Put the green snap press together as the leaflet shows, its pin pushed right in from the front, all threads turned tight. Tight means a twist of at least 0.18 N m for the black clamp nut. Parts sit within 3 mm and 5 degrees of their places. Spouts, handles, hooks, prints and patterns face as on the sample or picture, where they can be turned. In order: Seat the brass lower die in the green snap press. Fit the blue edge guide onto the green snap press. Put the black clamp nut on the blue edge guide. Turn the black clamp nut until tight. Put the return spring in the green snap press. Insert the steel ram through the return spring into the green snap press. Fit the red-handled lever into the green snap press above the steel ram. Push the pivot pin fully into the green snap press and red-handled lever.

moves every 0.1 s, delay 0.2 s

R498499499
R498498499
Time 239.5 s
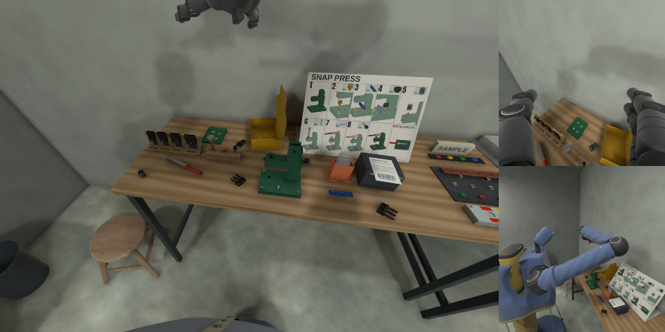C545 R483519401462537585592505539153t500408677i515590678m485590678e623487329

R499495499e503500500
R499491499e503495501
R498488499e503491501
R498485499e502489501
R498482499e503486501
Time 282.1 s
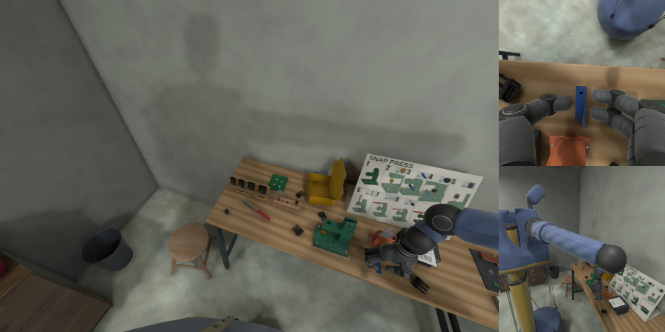C545 R638717319500600500406500535028t500474659i515524660m485524660e697572250

R499509498
R499504499
R499503499
Rm500500501
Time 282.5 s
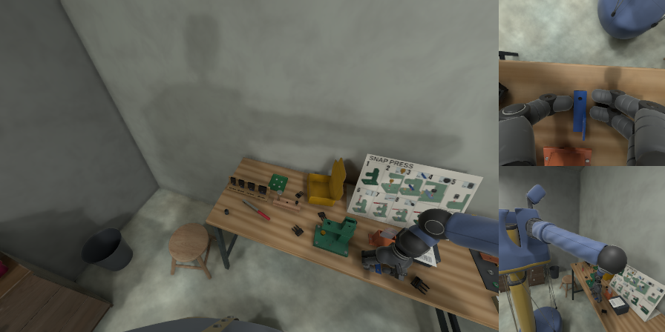C545 R638723319500600500406500535028t500474659i515524660m485524660e696574253

hold
hold
R499500499t500504501i500496501m500496501
R499498499
R499498499t500504500m500496500
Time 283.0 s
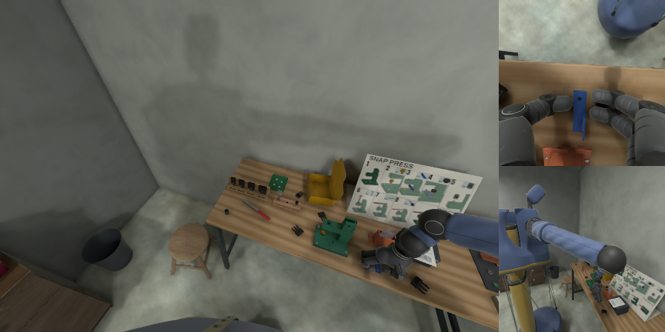C545 R638723320500600500406500535027t500474658i515524659m485524659e697575253

Rt500504500i500495500m500495500
Rt500499500i500495500m500495500
Rt500498500i500495500m500495500
R499498499i500495500m500499500
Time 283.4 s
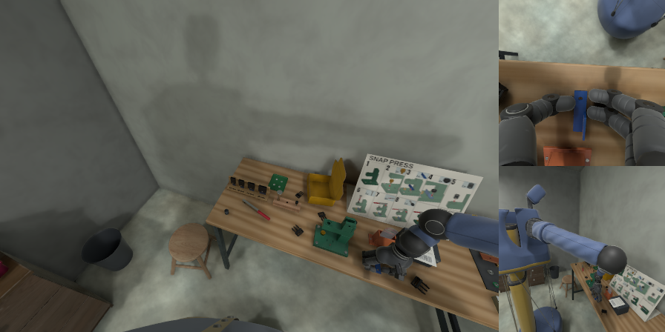C545 R638723320500600500406500535018t500479659i515519660m485519660e696575253

Ri500495500m500501500
Ri500495500
Ri500498500
Rt500505499i500499499m500497499
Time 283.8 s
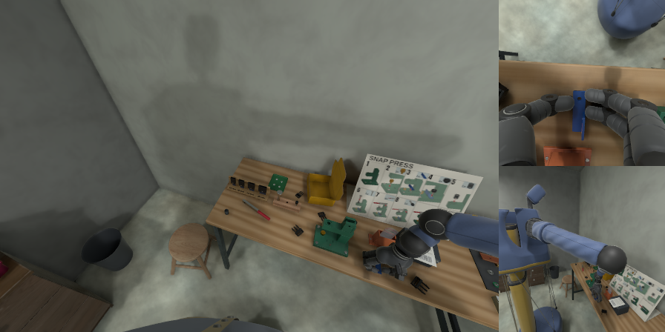C545 R638723319500600500406500535016t500476659i515513660m485517660e696575253

Rt500506498m500496499
Rt500507498i500498498m500496499
Ri500495498m500496499
Rt500506497i500494497
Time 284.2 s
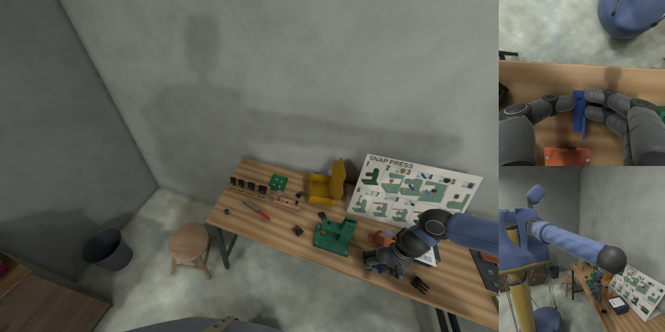C545 R638723319500600500406500535015t500478659i515514660m485516660e696574253

Rt500506497m500496498
Rt500507497i500493497m500496498
R499498499
R499496499t500508496i500492496m500495498
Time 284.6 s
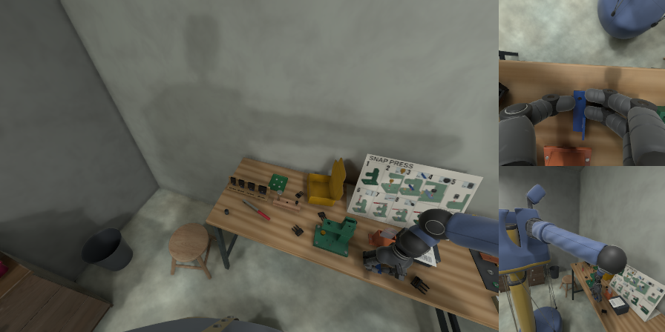C545 R638723319500600500406500535014t500478659i515514660m485515660e696574253

R499494499
R498491499t500509495
R498487499
R499485500t500510494i500491496m500495498
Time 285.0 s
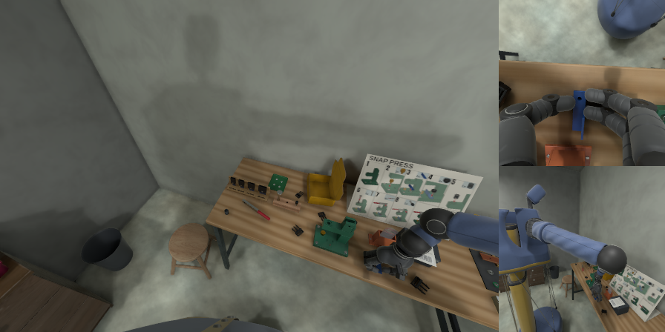C545 R638721319500600500406500535014t500478660i515514660m485514660e697574252

R499486500
R499490500t500511493i500490495m500494497
R499494499
hold
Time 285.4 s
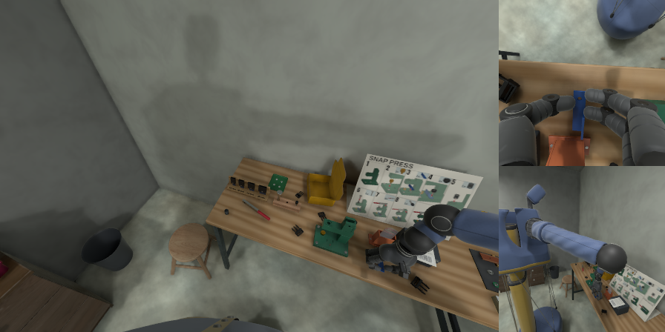C545 R638716319500600500406500535014t500478660i515514660m485514660e697572250

hold
R495496500502499499500
R490493499505499497500
R483490498508500496500
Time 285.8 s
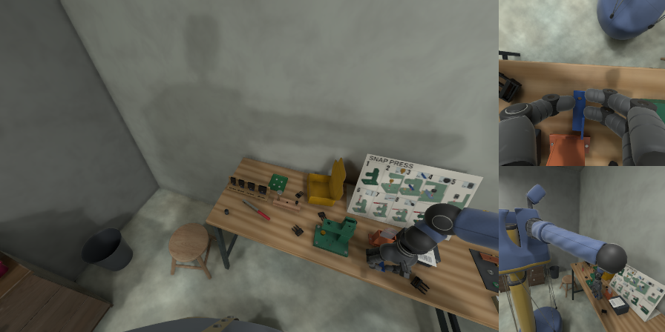C545 R638715319500600500406500535014t500478660i515514660m485514660e697572250

R475488498510500495500e501500496
R465486498511500494500e498503507
R458486500511500494500e497507516
R453488501510500495500e493511528
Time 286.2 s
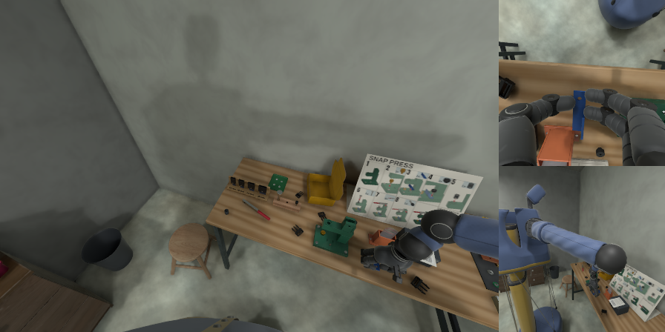C545 R631712319505599511406501535014t500478660i515514660m485514660e697572248

R450490502507500496500e488515543
R449493504502500499500e482513555
R451496508497500502500e478509558
R457499512494500503500e478506553
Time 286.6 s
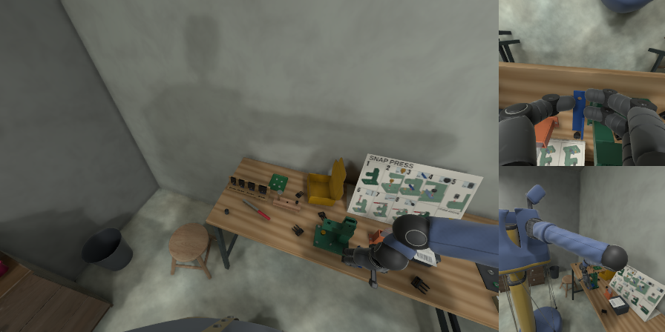C545 R609706320513596525406503535014t500478660i515514660m485514660e694576264

R465502515493500504500e480504541
R475504519493500504500e486502528
R484506522493500504500e492501517
R494507522495500503500e495500509
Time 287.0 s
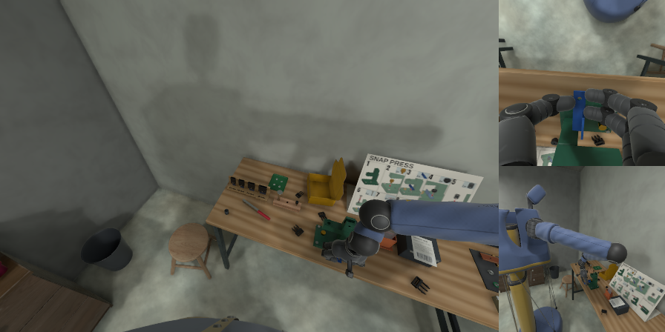C545 R592707325508598517406502535014t500478660i515514660m485514660e683580288

R501506522498500502500
R505503519t500512493m500495498
R505501515
R504500511
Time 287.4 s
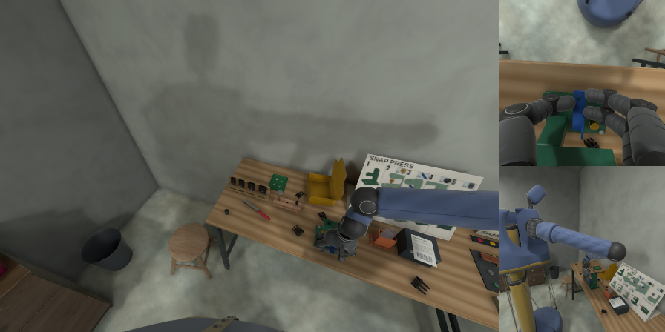C545 R589711334504599511406500535014t500478660i515514660m485514660e679580295

R502499508500500500500
R501499505
R500499503
hold
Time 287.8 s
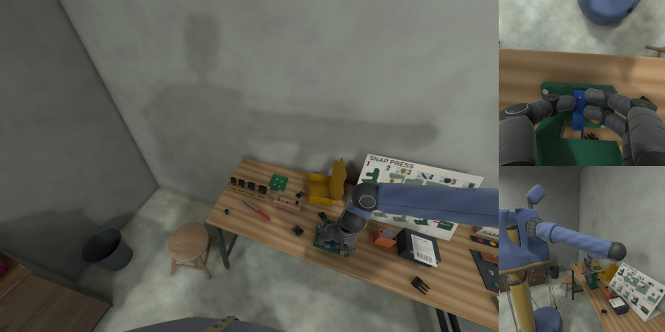C545 R592711340504599510406500535013t500478660i515514660m485514660e679580295

hold
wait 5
R499498501
R500499502
R500501503
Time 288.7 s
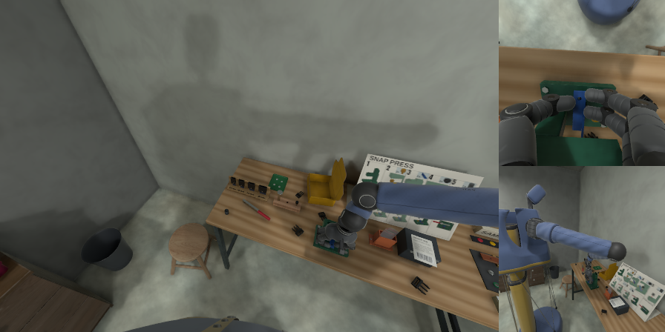C545 R592712341504599511406500535013t500478660i515514660m485514660e679580295

R499503503
R499504502
R499505500
R499507499
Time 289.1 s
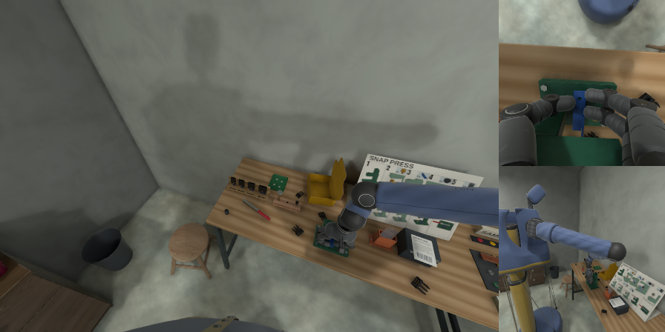C545 R592713342504599511406500535013t500478660i515514660m485514660e679581295

R499507499
R499505499
R499503499
Re500498500
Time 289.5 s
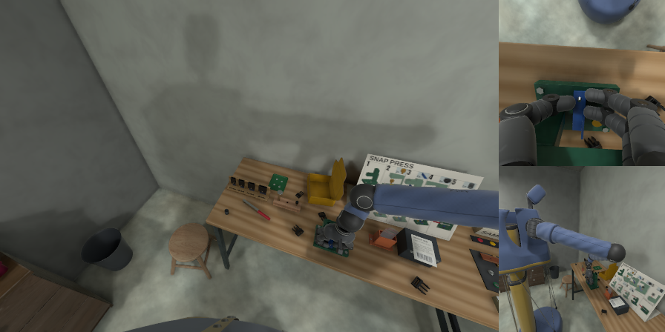C545 R592716342504599510406500535013t500478660i515514660m485514660e678583295

hold
hold
hold
Rt500506496i500495498m500498499
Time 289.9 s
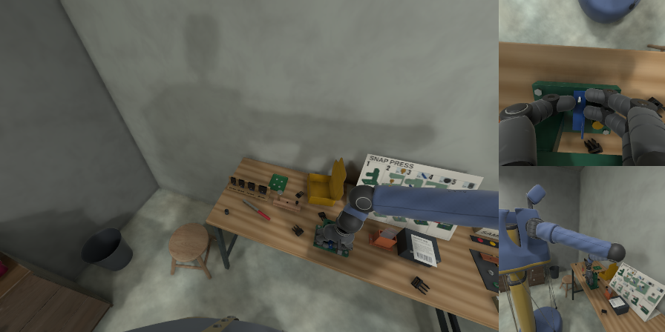C545 R592717342504599511406500535013t500478660i515514660m485514660e678583296

Rt500499500i500499500m500499500
Rt500498500i500501500m500502500
Rt500497500i500503500m500503500
Rt500496500i500505500m500505500
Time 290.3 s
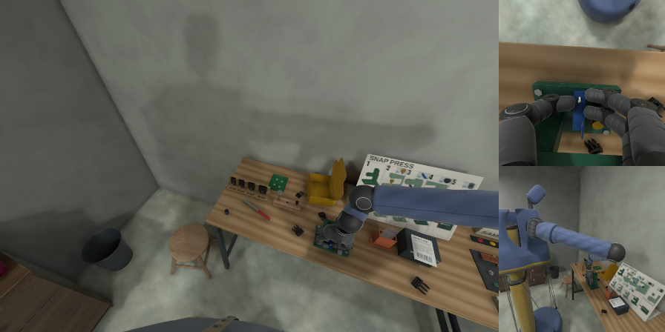C545 R592717342504599510406500535014t500478660i515514661m485514660e678582296

Ri500508500m500507500
Rt500500499
hold
hold
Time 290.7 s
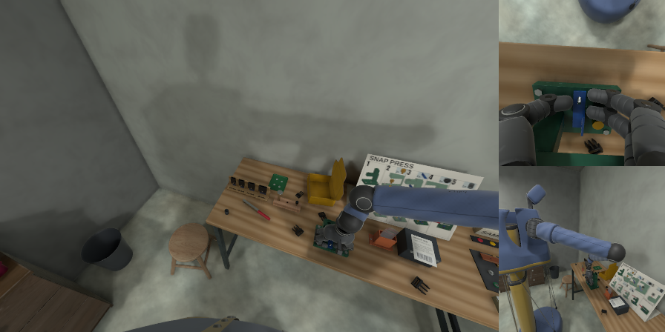C545 R592717342504599511406500535023t500474660i515519660m485520660e678583296

Rt500501500
Rt500501500
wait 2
R499496500t500496500i500504500m500504500
R499493499
R498489496
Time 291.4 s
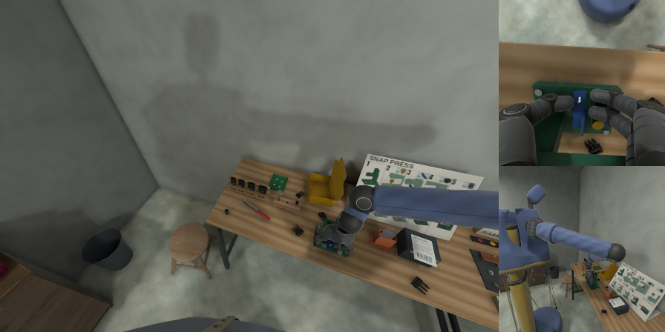C545 R592717342504599511406500535024t500476659i515522661m485522660e678583296

R497485493
R497478491501500499500
R497470489503499498500
R499463488504499498500
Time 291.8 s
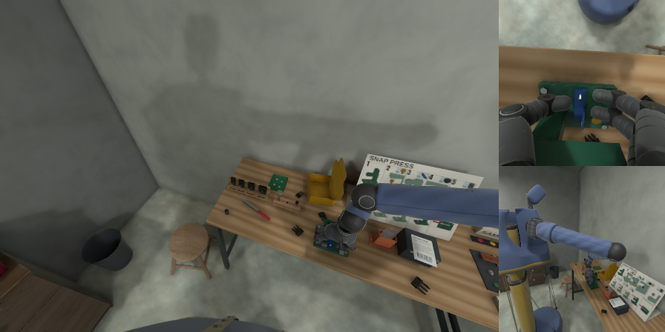C545 R592713341504599511406500535032t500472659i515526661m485526660e679581295

R502459488505499497500e511479488
R506456491507498496500e511477486
R510453495507498496500e512476482
R514453501506498497500e513474477
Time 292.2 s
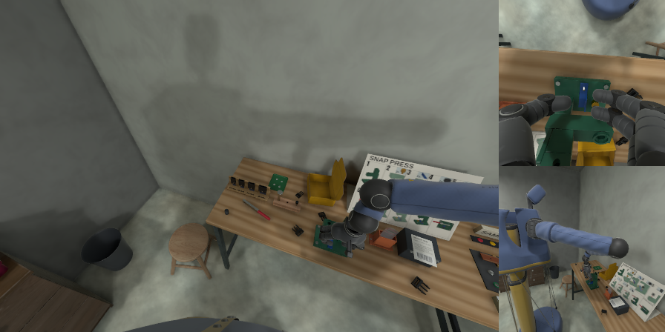C545 R593698336507598517406500533032t500472659i515526661m485526660e682573291

R518455506505498497500e514474474
R523459512503499497500e514477473
R526465517501499498500e514481471
R529474523500498499500e513486470
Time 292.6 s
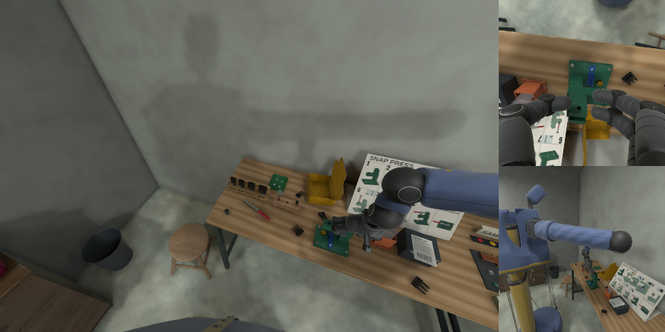C545 R601675338510595528405502530032t500472659i515526661m485526660e688562283

R530483527498498500500
R531494530496499501500
R530504531495499501500
R527516530494498502500
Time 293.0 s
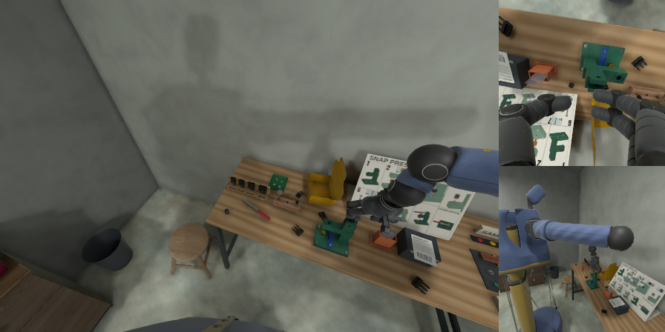C545 R614666349510596527404502528032t500472659i515526661m485526660e692555272

R524526529493498503500e497506509
R521533526493499502500
R517537522494499502500
R513542517495499502500
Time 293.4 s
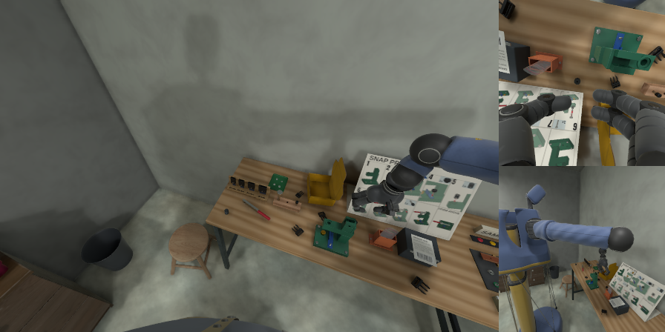C545 R626675363506599516403502525032t500472659i515526661m485526660e691556273

R511545513496499502500
R507545509497499501500e491521517
R504542506498500500500e491519516
R502536504499500500500e493518511
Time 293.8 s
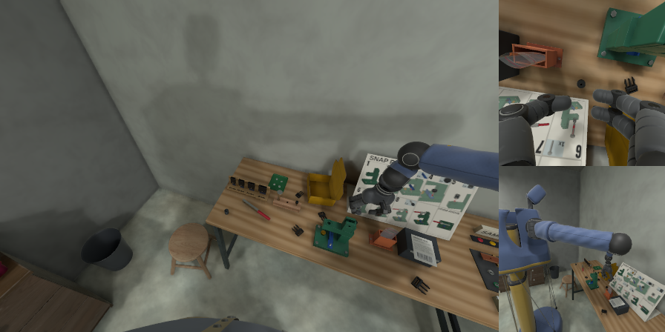C545 R632692369502600508403500523032t500472659i515526661m485526660e688564282

R501529502500499500500e495515507
R500519500
R499511499500500500500
R498504499
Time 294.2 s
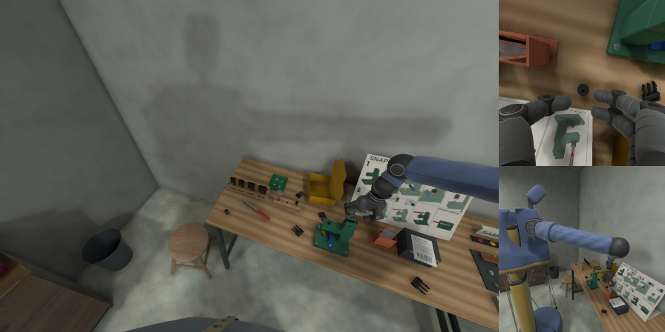C545 R634711372502600505403500522032t500472659i515526661m485526660e684571288

hold
hold
hold
hold
hold
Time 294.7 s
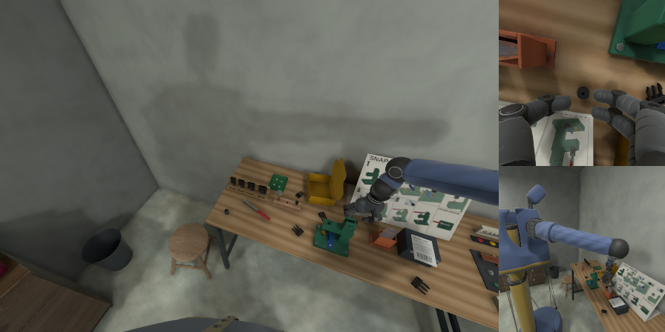C545 R633713372501600505403500522032t500472659i515526661m485526660e683573289

hold
R499502500
R499506500
R498511501
R498515501
R498515500
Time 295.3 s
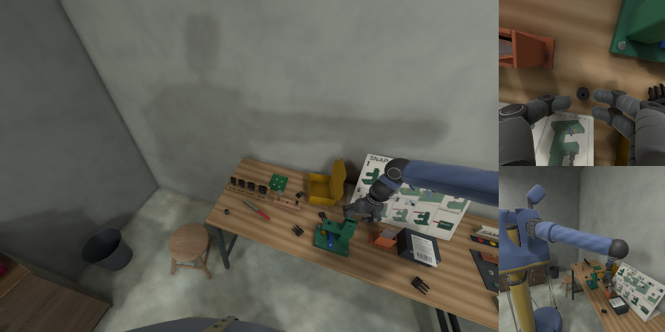C545 R633715372501600505403500522032t500472659i515526661m485526660e683574289

R499512500501500500500
R499508499
R499504498
hold
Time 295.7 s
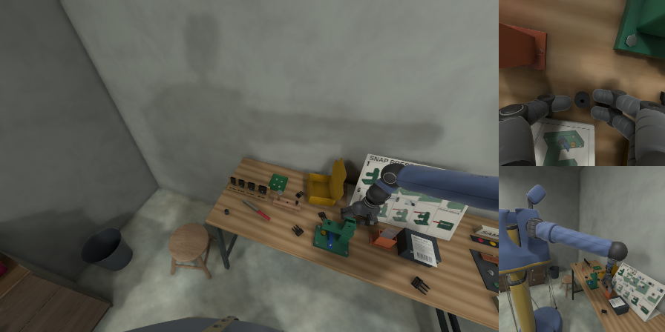C545 R633722372501600505403500523032t500472659i515526661m485526660e682578290

Ri500501500
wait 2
Rt500506500i500497501m500495500
Ri500496501
Rm500495500
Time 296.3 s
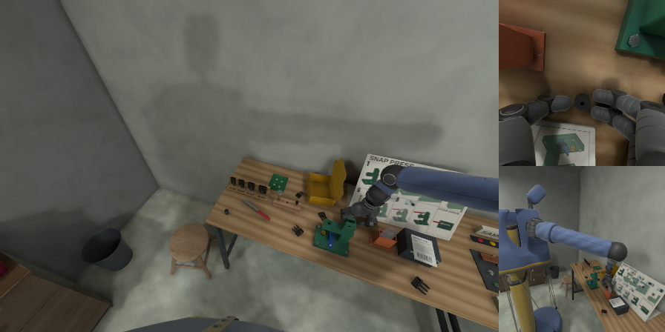C545 R633723372501600505403500522032t500472659i515526659m485526660e682578290

R499499500t500503500i500495501m500495500
Rt500502500i500495500m500495500
Rt500502500m500495500
Rt500503500i500495501m500495500
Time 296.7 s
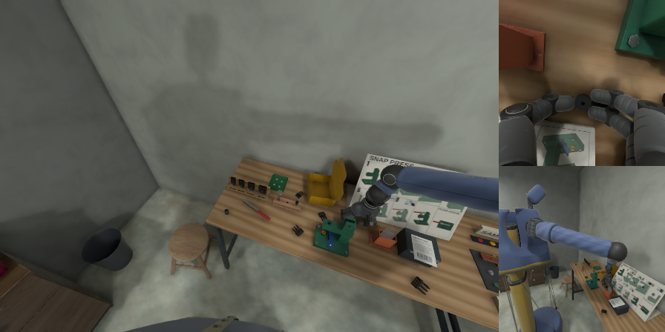C545 R633723373501600505403500522021t500478659i515522660m485521660e682578291

Rt500498500i500501501m500495500
Rm500495500
Rm500494500
Rt500504499i500498500m500499499
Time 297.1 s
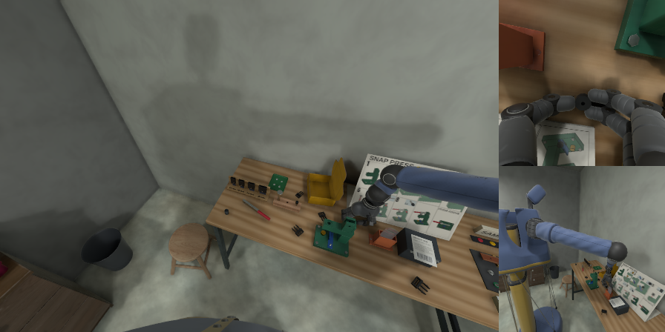C545 R633723373501600505403500522016t500479659i515519660m485515661e682578291

Rt500507497i500496499m500499498
Rt500509496i500494498m500499497
Rt500506498i500496499
Rt500505498i500495498m500496498
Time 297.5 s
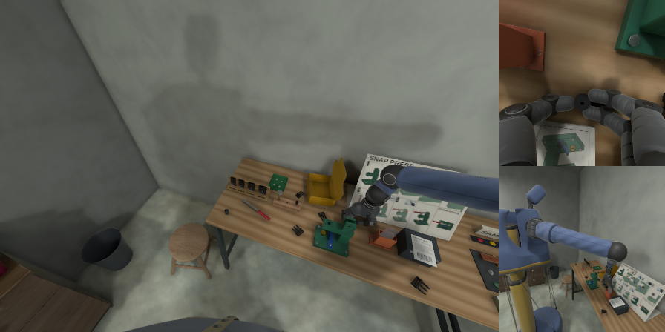C545 R633723373501600505403500522015t500479659i515518660m485513660e682578291

hold
Rt500505498i500494498m500495498
hold
hold
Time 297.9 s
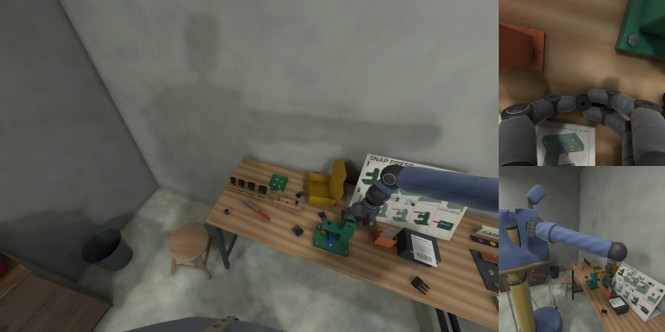C545 R633723373501600505403500522013t500480658i515518660m485513660e682578291

R499496499
R499492499
R499487499e501494500
R499483499e502491499
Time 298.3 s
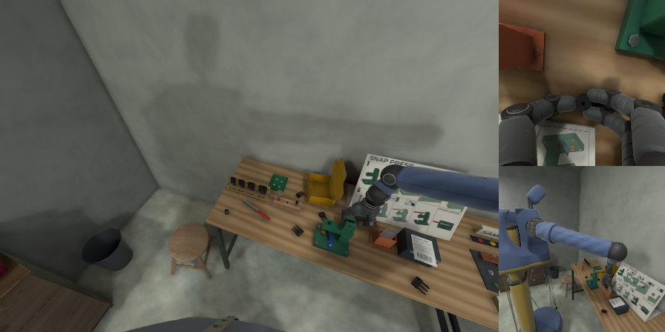C545 R633722372501600505403500522013t500480658i515518660m485513660e682578290

R499484499
R499488500
R499493500
hold
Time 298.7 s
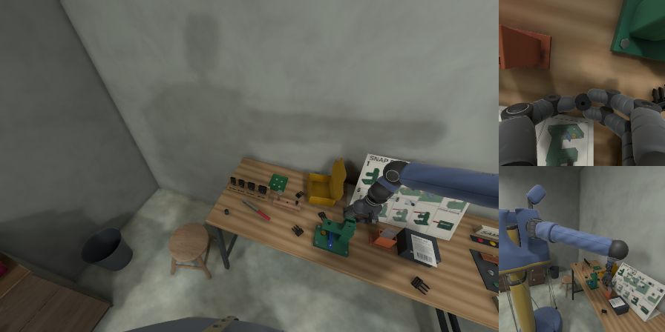C545 R633717372501600506403500522013t500480658i515518660m485513660e683575289

hold
R498494499
R498488498
R497479497
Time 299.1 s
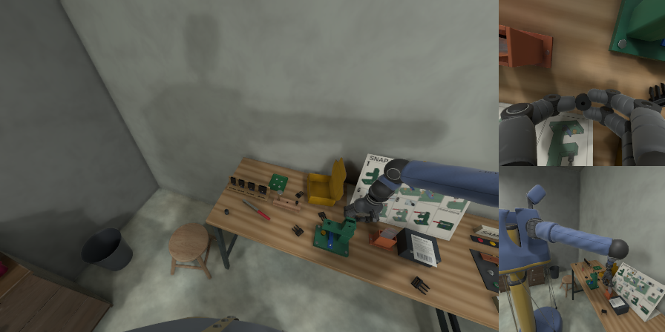C545 R633715373501600505403500522013t500480658i515518660m485513660e683574289

R496471496
R494462495e505482494
R492456493
R489452490
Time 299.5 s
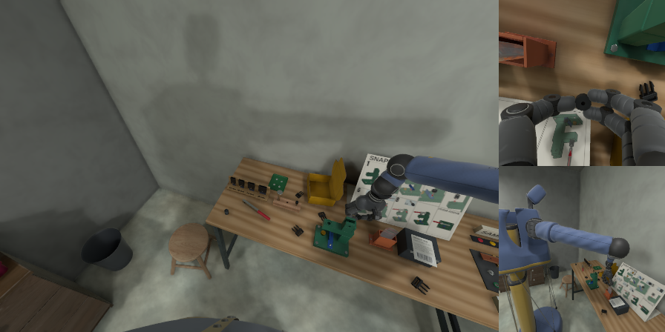C545 R632707372501600506403500522013t500480658i515518660m485513660e684571287

R487452487501500500500
R484454482502500499500e508482484
R479456479504500498500e507483485
R475462475507500496500e507488484
